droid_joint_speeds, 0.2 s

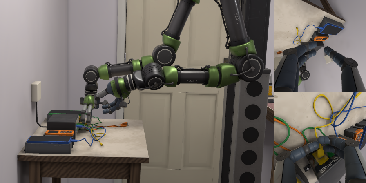R joints -1 13 67 -7 -79 -81, 552 -153 853, 10 54 -83, 8 83 55, 2, tips 0 -11 129, 12 3 130, -12 13 130. L joints 8 -27 117 30 -20 -172, 467 181 1012, 57 -44 -70, 81 45 37, 17, tips 0 17 146, 12 -16 147, -12 -17 147. Torso joints 788. Base. Camera 393 1727 1347, -4 -98 -17, -100 3 3

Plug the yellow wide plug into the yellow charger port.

[0.03, 0.07, -0.09, 0.04, 0.02, -0.25, 1.00, 0.000, 0.000, 0.000, 0.000, 0.000, 0.000, 0.000, 0.000, 0.000, 0.00, 0.00, 0.00, 0.00, 0.00, 0.00, 0.87, 0.000, 0.000, 0.000, 0.000, 0.000, 0.000, 0.000, 0.000, 0.000, 0.000, 0.000, 0.000, 0.00]
